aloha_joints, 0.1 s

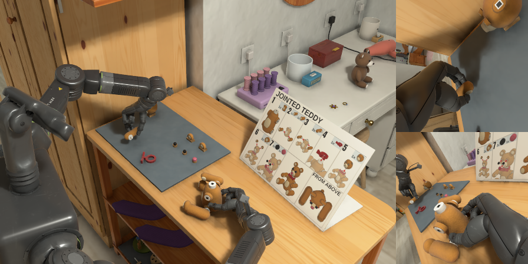R joints 61 25 -59 64 126 -53 -6, 549 16 42, -48 78 -40, 85 53 4, 31, tips 20 12 125, 15 72 125, 7 45 63, -10 43 56, -22 42 51. L joints 113 50 -124 72 92 -107 123, 458 475 57, -26 -21 -94, 40 -91 9, 22, tips 15 -29 124, 24 -66 125, 7 -66 125, -9 -40 59, -21 -40 53. Torso joints 213. Base. Camera 27 -764 1028, 40 69 -61, 86 -51 -1
[1.968, 0.871, -2.169, 1.249, 1.605, -1.865, 2.141, 0.23, 0.015, -0.029, 0.124, 0.024, -0.066, 0.125, 0.007, -0.066, 0.125, -0.009, -0.040, 0.059, -0.021, -0.040, 0.053, 1.068, 0.439, -1.023, 1.118, 2.197, -0.924, -0.102, 0.32, 0.020, 0.012, 0.125, 0.015, 0.072, 0.125, 0.007, 0.045, 0.063, -0.010, 0.043, 0.056, -0.022, 0.042, 0.051, 0.213, 0.000, 0.000, 0.000]

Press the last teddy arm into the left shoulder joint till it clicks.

[1.993, 0.893, -2.145, 1.289, 1.589, -1.846, 1.984, 0.07, 0.017, -0.048, 0.118, 0.022, -0.056, 0.122, 0.005, -0.056, 0.121, -0.009, -0.041, 0.057, -0.021, -0.040, 0.052, 1.069, 0.439, -1.023, 1.118, 2.197, -0.925, -0.100, 0.17, 0.020, 0.033, 0.122, 0.018, 0.052, 0.120, 0.007, 0.045, 0.063, -0.010, 0.044, 0.056, -0.022, 0.042, 0.051, 0.213, 0.000, 0.000, 0.000]
